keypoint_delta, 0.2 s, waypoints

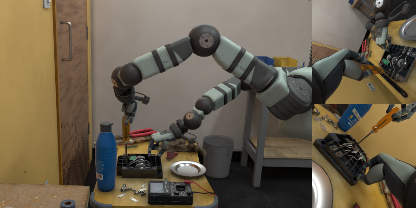R 7 535 1243, -31 95 -3, -94 -31 -14, 7, tips 13 25 104, 13 51 106, 6 38 53, -9 36 46. L -84 371 1158, -15 99 8, -24 5 -97, 16, tips 12 -25 104, 20 -51 105, 6 -56 105, -9 -36 47. Camera 566, 1 26 97, 100 -3 0

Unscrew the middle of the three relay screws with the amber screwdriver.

R500503500494498500506502502t503520493i505476488m500500500r500500500 L498498500504500514497501486t501483495i499504499m499513494r500500500
